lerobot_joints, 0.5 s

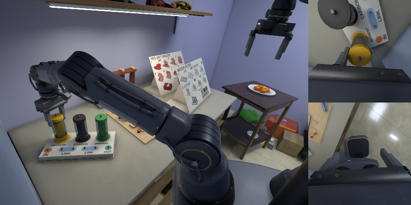R joints -40 26 -10 62 -13 102 29, 441 -64 486, 0 0 -100, 0 -100 0, 110. L joints 79 49 31 44 -34 74 -162, 274 766 137, 0 0 -100, -96 27 0, 53. Torso joints 574. Base. Camera -250 300 603, 86 6 -50, 12 -99 8
{"right_j1.pos": -40.1, "right_j2.pos": 26.1, "right_j3.pos": -9.7, "right_j4.pos": 62.1, "right_j5.pos": -13.1, "right_j6.pos": 102.4, "right_j7.pos": 29.3, "right_grip.pos": 100, "left_j1.pos": 78.9, "left_j2.pos": 49.1, "left_j3.pos": 30.8, "left_j4.pos": 43.9, "left_j5.pos": -33.7, "left_j6.pos": 74.1, "left_j7.pos": -162.2, "left_grip.pos": 48, "t1.pos": 573.5, "forward.pos": 0.0, "left.pos": 0.0, "turn_left.pos": 0.0}

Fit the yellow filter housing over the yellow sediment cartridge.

{"right_j1.pos": -40.1, "right_j2.pos": 26.1, "right_j3.pos": -9.7, "right_j4.pos": 62.1, "right_j5.pos": -13.1, "right_j6.pos": 102.4, "right_j7.pos": 29.3, "right_grip.pos": 100, "left_j1.pos": 79.0, "left_j2.pos": 49.2, "left_j3.pos": 31.1, "left_j4.pos": 44.2, "left_j5.pos": -34.0, "left_j6.pos": 73.9, "left_j7.pos": -165.0, "left_grip.pos": 61, "t1.pos": 573.4, "forward.pos": 0.1, "left.pos": -0.2, "turn_left.pos": 0.0}
